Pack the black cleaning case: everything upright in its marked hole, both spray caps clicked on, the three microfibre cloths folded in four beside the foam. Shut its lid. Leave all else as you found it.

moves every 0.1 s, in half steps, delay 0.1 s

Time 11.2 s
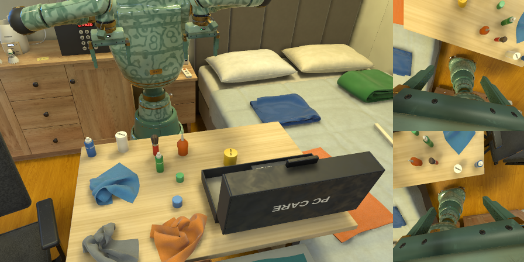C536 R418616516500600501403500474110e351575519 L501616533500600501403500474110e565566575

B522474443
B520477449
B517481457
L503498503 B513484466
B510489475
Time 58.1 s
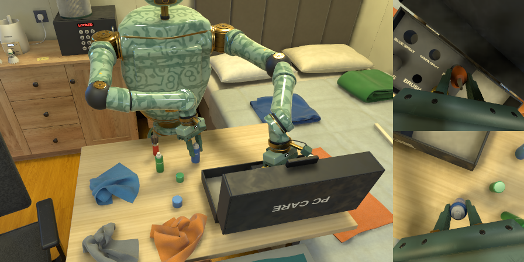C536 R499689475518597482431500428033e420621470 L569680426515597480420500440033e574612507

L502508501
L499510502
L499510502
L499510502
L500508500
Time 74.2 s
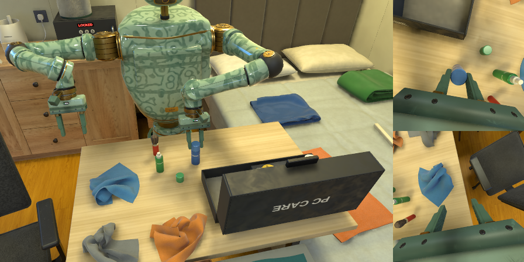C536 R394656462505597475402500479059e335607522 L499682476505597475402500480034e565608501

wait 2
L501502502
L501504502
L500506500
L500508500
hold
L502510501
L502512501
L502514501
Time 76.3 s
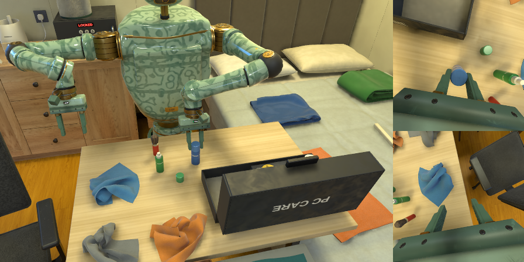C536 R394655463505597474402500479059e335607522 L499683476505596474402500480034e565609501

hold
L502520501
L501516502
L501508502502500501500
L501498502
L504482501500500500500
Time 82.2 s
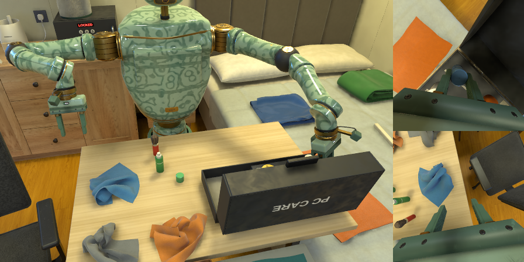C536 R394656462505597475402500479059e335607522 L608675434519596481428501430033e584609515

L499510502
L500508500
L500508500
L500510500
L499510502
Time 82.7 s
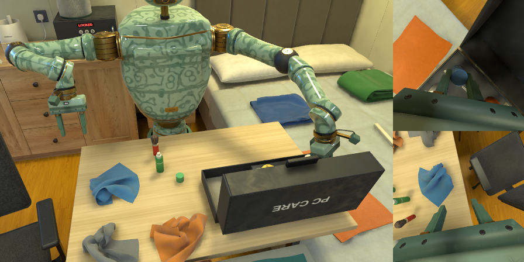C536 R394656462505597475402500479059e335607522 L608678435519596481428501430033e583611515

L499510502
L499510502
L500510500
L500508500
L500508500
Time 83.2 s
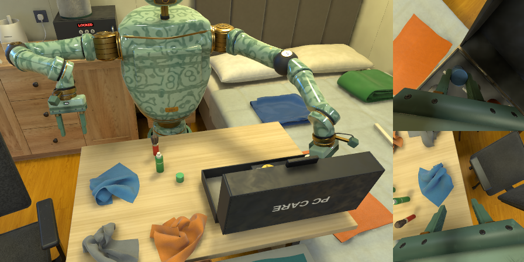C536 R394656462505597475402500479059e335607522 L608681435519596481428501430033e583612514

L499510502
L499498502
hold
hold
hold
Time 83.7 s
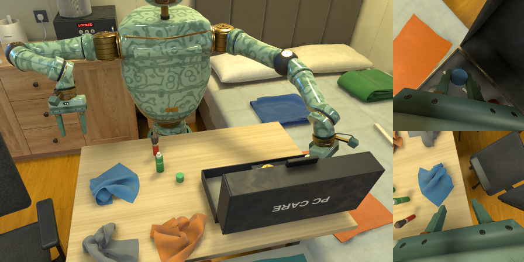C536 R394656462505597475402500479059e335607522 L608681435519596481428501430033e583613515

L500498500
hold
L500500500500500500522
hold
hold
hold
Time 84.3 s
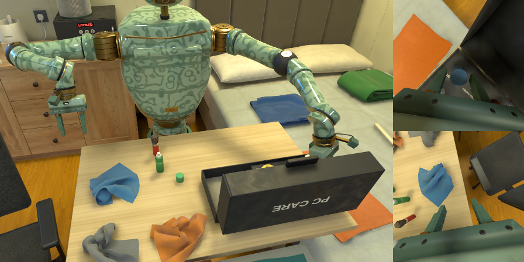C536 R394656462505597475402500479059e335607522 L608681434519596481428501430055e583613514

L499498502
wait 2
L499494502
L499488502
L497478503
L496470505
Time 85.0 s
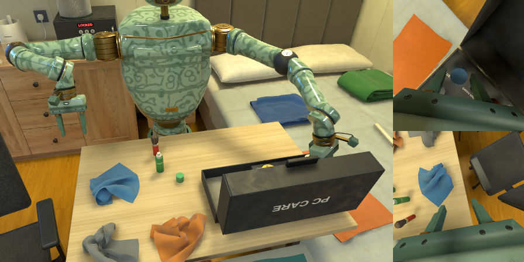C536 R394656462505597475402500479059e335607522 L608680435519596481428501430055e583612515

L494464506
L489460509499502502500
L474464515499504502500
L459468523500506500500
L443474531502510501500
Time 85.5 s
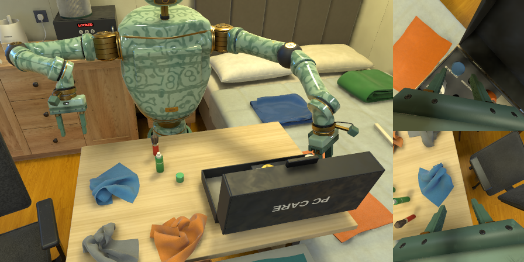C536 R394656462505597475402500479059e335607522 L603670437518596480427500432055e589605521

L431478533501512502500
L424482536501514502500
L421486532502516501500
L419492526502516501500
L415500518500518500500
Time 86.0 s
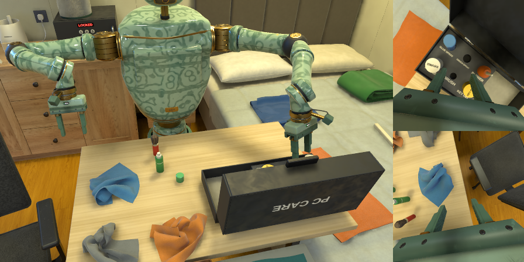C536 R394656462505597475402500479059e335607522 L586665445516597479420500441055e593601527

L412504513499518502500
L413506511501520502500
L413506511502520501500
L413508511500520500500
L413508511500520500500
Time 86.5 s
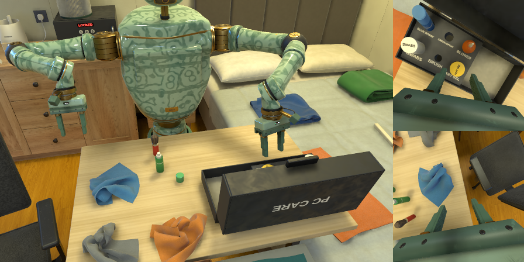C536 R394656462505597475402500479059e335607522 L562666448512597477410500456055e590600524

L413506511499518502500
L411506511499520502500
L413506511500520500500
L415506512502520501500
L413506511502520501500
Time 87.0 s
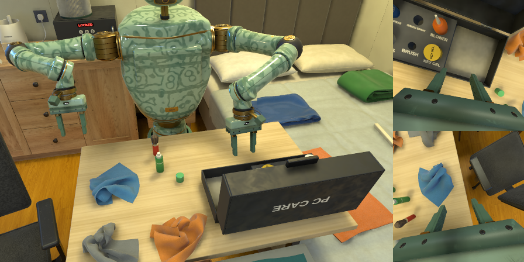C536 R394656462505597475402500479059e335607522 L538668451507597475404500473055e584600516

L414506509500518500500
L415508510499518502500
L420512509499516502500
L424516508500512500500
L432520504500508500500
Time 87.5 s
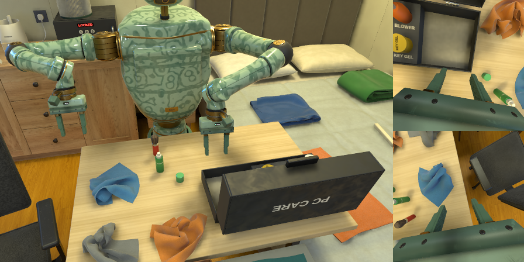C536 R394656462505597475402500479059e335607522 L513671453502597475400500491055e569601504

L439524500
L444528498
L444530498
L444530498
L444532498
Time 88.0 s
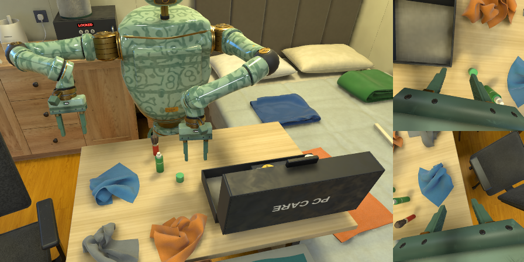C536 R394656462505597475402500479059e335607522 L498678453502597475400500493055e559605498

L451532498
L459532498
L473536500
L485538500
L494540500
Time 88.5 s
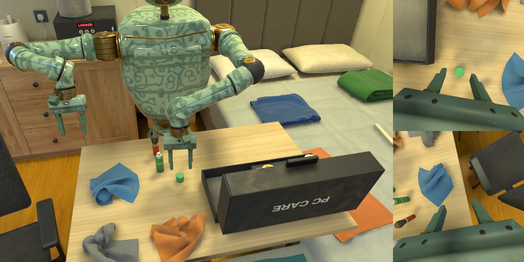C536 R394656462505597475402500479059e335607522 L485687452502597475400500493055e547612494

L498540499e495534503
L499538502
L500532500
L500522500
L500512500
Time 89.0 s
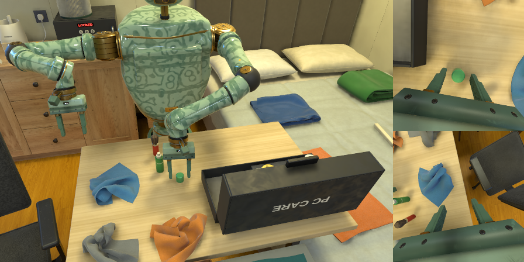C536 R394656462505597475402500479059e335607522 L484698452501597475400500494055e545619495

hold
L499500502
hold
hold
L500498500500500500460
L500498500500500500460
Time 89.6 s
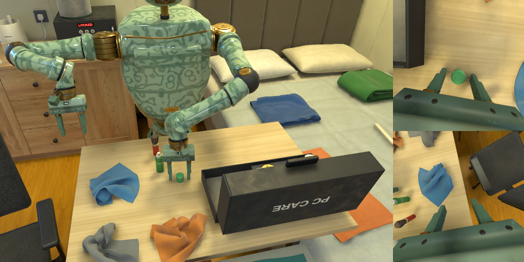C536 R394656462505597475402500479059e335607522 L484700452501597474400500494055e545621495

L500498500500500500460
hold
hold
L499500502
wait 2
L500492500
L500480500
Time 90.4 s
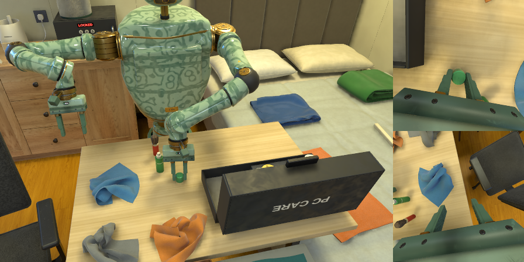C536 R394656462505597475402500479059e335607522 L484700452502597475400500494029e544621495

L502462501
L501448502
L499436502
L499428502
L499426502
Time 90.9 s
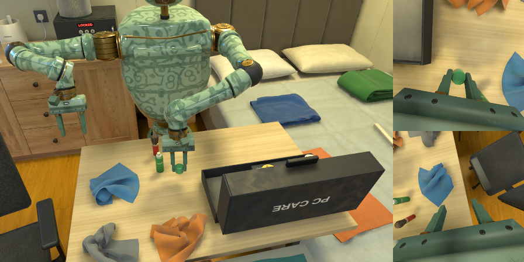C536 R394656462505597475402500479059e335607522 L484687452501597474400500494029e546613494

L496430505
L483446514
L468466522
L456480528
L450490535e466502494
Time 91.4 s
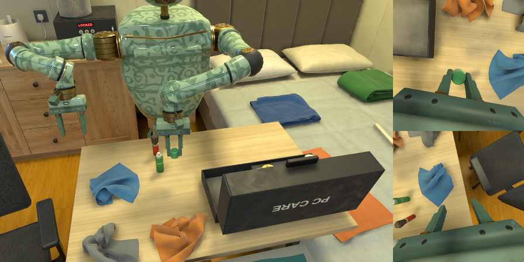C536 R394656462505597475402500479059e335607522 L479672455502597474400500493029e545603494

L449496537
L452500535
L460508528
L471516520
L483522514501502502500
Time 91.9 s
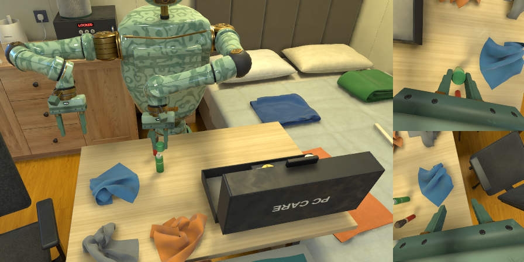C536 R394656462505597475402500479059e335607522 L466673463502597474400500493029e535603492

L492524506
L498522501500500500500
L499516502
L502510501
L502506501
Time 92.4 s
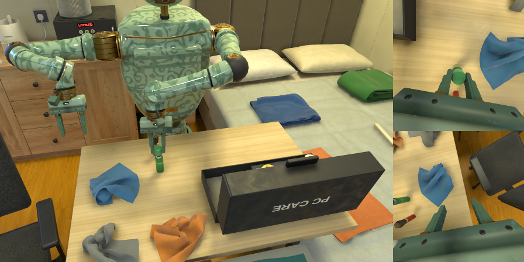C536 R394656462505597475402500479059e335607522 L465678464501597475400500494029e533607492

hold
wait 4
L500500500
L502502499
L502504499
L502504501
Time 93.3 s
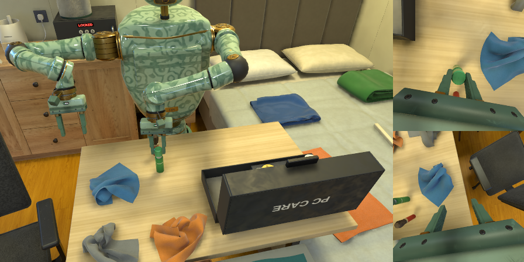C536 R394656462505597475402500479059e335607522 L465679464501597475400500494029e533607492

L499504502
L499506502
L500506500
L500506500
L500506500
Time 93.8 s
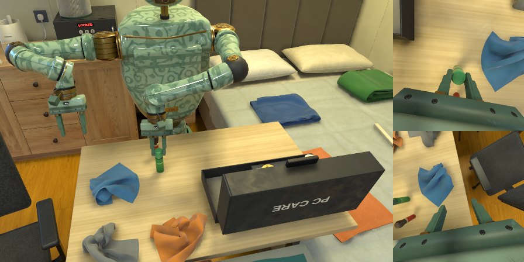C536 R394656462505597475402500479059e335607522 L465681464501597475400500494029e533609492

L501504502
L501502502
L500504500
L500504500
L499506502
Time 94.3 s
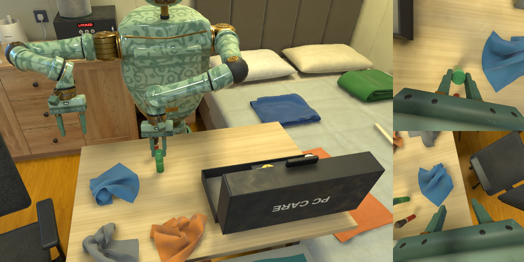C536 R394655462505597474402500479059e335607522 L465682464501597475400500494029e533609492

L499508502
L500510500
L500512500
L502514501
L502516501
L502518501
hold
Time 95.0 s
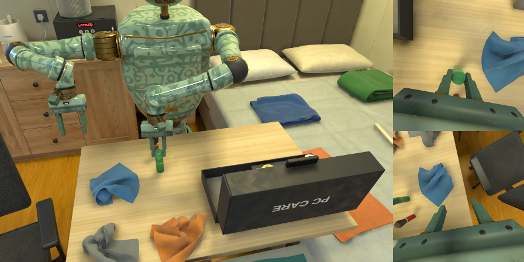C536 R394655463505597474402500479059e335607522 L465682464501597474400499494029e533609492

L499520502
L499522502
L501522502
L501522502
L501524502
hold
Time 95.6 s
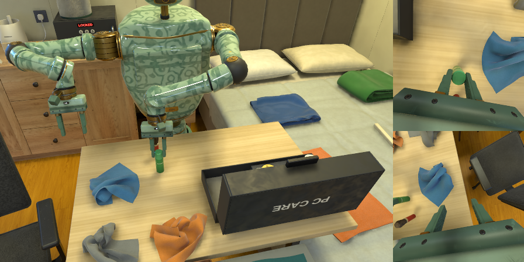C536 R394655463505597474402500479059e335607522 L465683464501596474400500494029e533609492

hold
L501520502
L501516502
L501508502
L502498501502500501500
L504482501
L510464503
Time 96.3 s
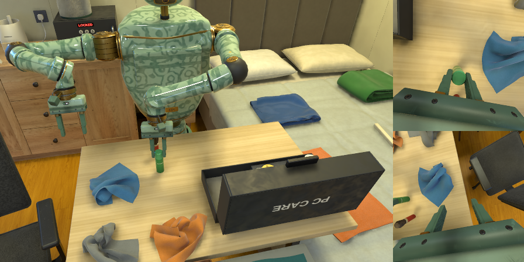C536 R394656462505597475402500479059e335607522 L465683464501597474400500494029e533609492

L520448504498500499500
L530438503e536462505
L543434505
L551438505500498500500
L563454505500494500500
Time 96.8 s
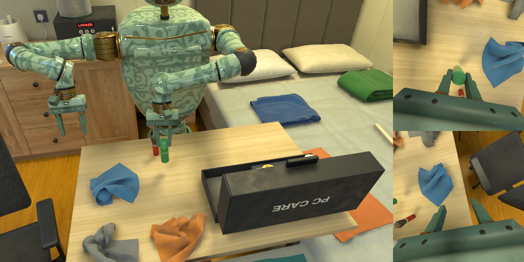C536 R394656462505597475402500479059e335607522 L472669465501596473400499494029e541600493

L574476504502492501500
L583490502502488501500
L587496501501486498500
L590498500501488498500
L590500500500488500500e571502536
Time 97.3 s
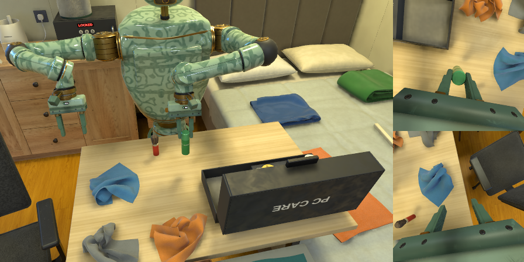C536 R394656462505597475402500479059e335607522 L492662466503596474401499485029e559595500

L589500502500486500500e566510537
L587500501501486498500e565502541
L588500500501486498500e560500543
L589498502501488498500
L589500502500488500500
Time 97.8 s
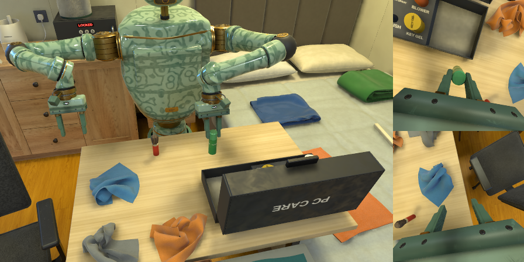C536 R394656462505597475402500479059e335607522 L517662466506597475404499473029e578596511

L589500502500486500500
L589500502501486498500
L587498501501488498500
L587498501500488500500
L587498501498486499500
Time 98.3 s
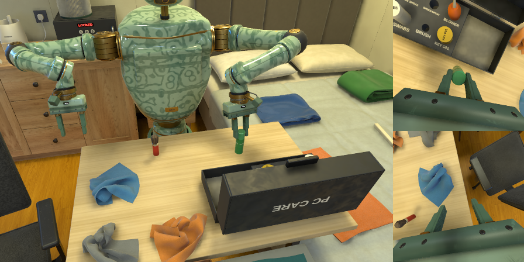C536 R394656462505597475402500479059e335607522 L542662467509597476408499462029e592596526

L589498498499486498500
L583500494501488498500
L574500485500488500500
L563498473500488500500
L555498464500490500500
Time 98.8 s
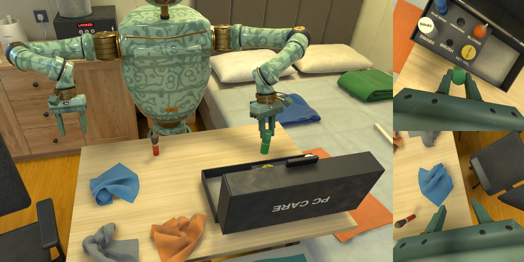C536 R394655462505597474402500479059e335607522 L565662466512597477413499451029e599598538

L549498456498490499500
L546498453499490498500
L543498455501490498500
L539500453500492500500
L534502452498494499500
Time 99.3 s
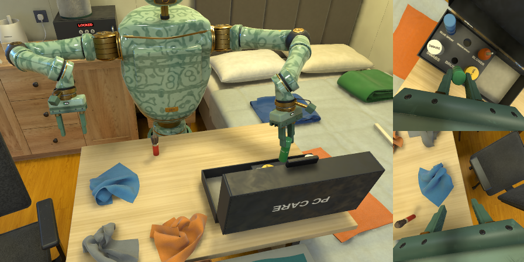C536 R394656462505597474402500479059e335607522 L579662454514597479418500443029e596599533

L523504451498496499500
L516506448498496499500
L514506448
L513506450498498499500
L512508453500498500500
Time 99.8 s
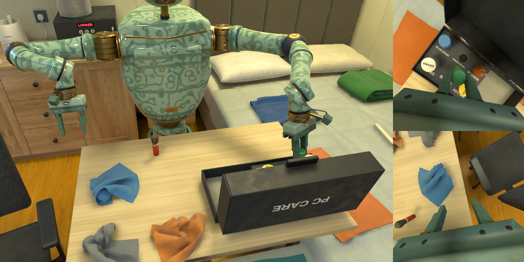C536 R394656462505597474402500479059e335607522 L586664440515597479421499439029e590601523

L510510459
L506516473498498499500
L503520484
L502520492
L499516496
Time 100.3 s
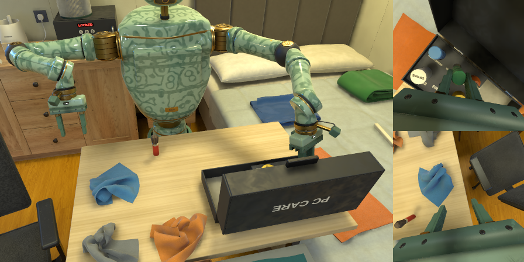C536 R394656462505597475402500479059e335607522 L589669431516596479422499438029e582605514

L499512498
L500506500
L500502500
hold
hold
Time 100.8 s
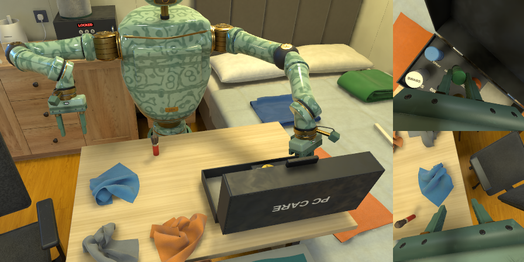C536 R394656462505597475402500479059e335607522 L589671430516596479422499438029e582606513

hold
L501500502
L501502502
L501504502
L499508502
L499510502
L499510502
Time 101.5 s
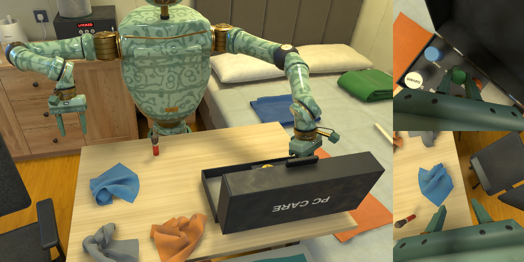C536 R394656462505597475402500479059e335607522 L589672430516596479422499438029e582607513

L500510500
L500510500
L500508500
L499508502
L499510502
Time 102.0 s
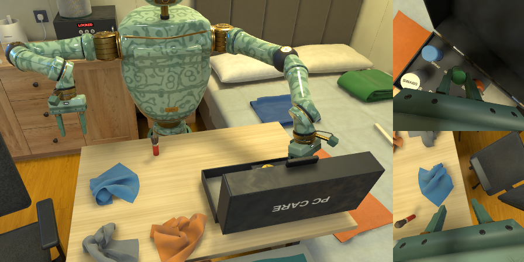C536 R394656462505597475402500479059e335607522 L589676430516596479422499438029e582609513

L501510502
L500510500
L500510500
L500510500
L499510502
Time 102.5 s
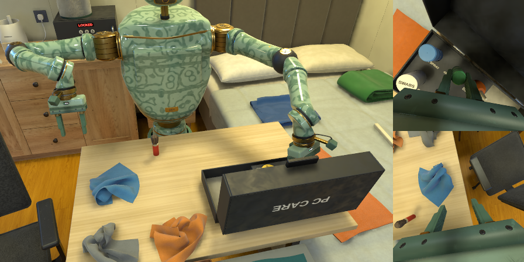C536 R394656462505597475402500479059e335607522 L589679430515596479422499438029e581610513

L499510502
L499510502
L500510500
L500498500
hold
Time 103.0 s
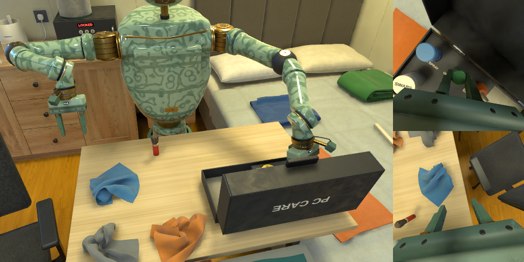C536 R394655463505597474402500479059e335607522 L589681430516596478422499438029e581611512

hold
hold
hold
hold
L499500502500500500519
hold
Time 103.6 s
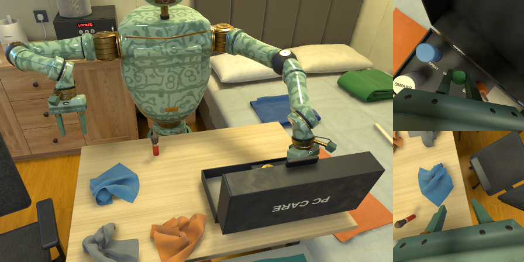C536 R394656462505597475402500479059e335607522 L589681430516596479422499438029e581611512

hold
hold
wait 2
L499494502
L499488502
L499478504
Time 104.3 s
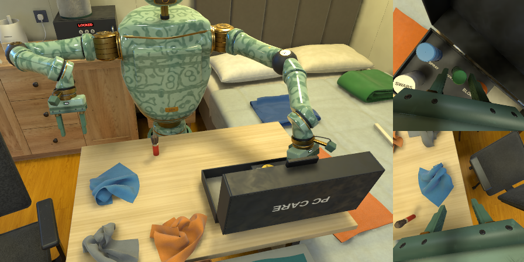C536 R394656462505597475402500479059e335607522 L589680430516596479422499438048e581611513

L498470506
L496462507500502500500
L490460512501504498500
L477462520499508498500
L465466531497514497504
